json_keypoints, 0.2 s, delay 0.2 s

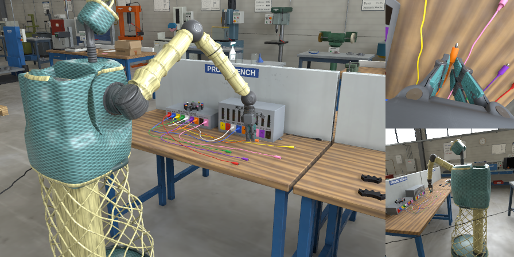R 741 -458 69, 2 -9 -100, -97 -24 0, 13. Base. Camera -949 -1403 774, 73 60 -32, 63 -78 -2
{"arm": {"points": [738.5, -447.1, 188.5, 756.9, -454.0, 69.0, 725.2, -461.9, 69.0]}, "base": [0.0, 0.0, 0.000]}

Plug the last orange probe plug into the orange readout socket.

{"arm": {"points": [750.3, -428.5, 222.5, 763.7, -432.2, 102.9, 746.7, -442.7, 103.0]}}
